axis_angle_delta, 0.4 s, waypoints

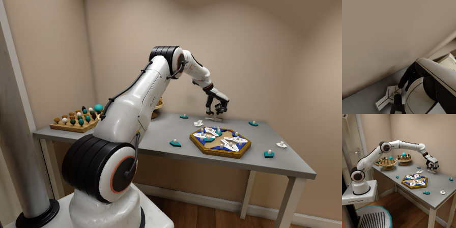R 852 167 37, 1 -2 -100, 87 -49 2, 7, tips 24 46 155, 25 87 156, 9 62 105, -14 57 93, -30 56 84. Base. Camera -46 -300 361, 68 66 -32, 70 -71 3

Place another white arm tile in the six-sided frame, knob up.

position: 0.3 0.1 -1.8; rotation: 0.17 -0.89 0.43 1.1; gripper: 0.7; thumb: 0.0 0.1 0.0; index: 0.0 0.0 0.0; middle: 0.0 0.0 0.0; ring: 0.0 0.0 0.0; little: 0.0 0.0 0.0
base: 0.0 0.0 0.0
